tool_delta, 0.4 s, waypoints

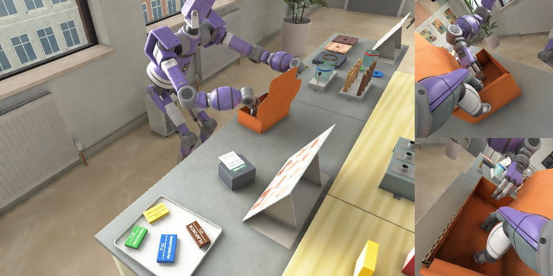R 248 908 1286, 1 100 -1, 81 -1 59, 59, tips 15 11 124, 24 85 125, 6 85 125, -10 40 64. L 375 872 1403, -6 99 -11, 71 12 69, 7, tips 16 -33 124, 24 -55 125, 7 -55 125, -10 -41 57. Base. Camera 925, -2 62 78, 100 3 0

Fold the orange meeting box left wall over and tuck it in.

R500498510501501500504t500497500i500501500m500501500r500500500 L501503509500503499493t499497500i499503499m499503499r500501507 B500500500
